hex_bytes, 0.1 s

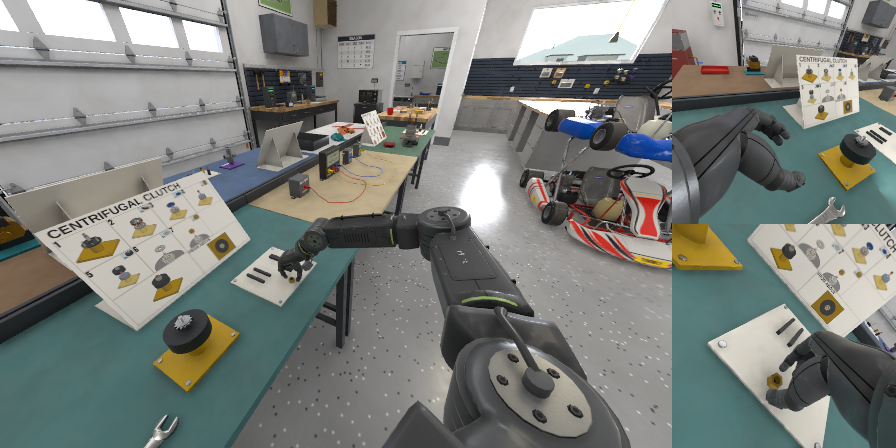R -138 518 494, 0 100 0, -96 0 29, 17, tips 13 18 105, 13 59 105, 5 37 62, -8 34 55, -18 33 50. L -424 341 43, 41 67 62, 83 0 -55, 46, tips 13 -10 105, 20 -68 105, 5 -69 106, -8 -33 55, -18 -33 50. Base. Camera 543, 0 55 84, 100 0 0

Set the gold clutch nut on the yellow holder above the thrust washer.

8017FE806800800800DC980180F8008007EE8008008008008008008008008008008008008008008008006E7800800800800800800800800800800800800800800800800800800
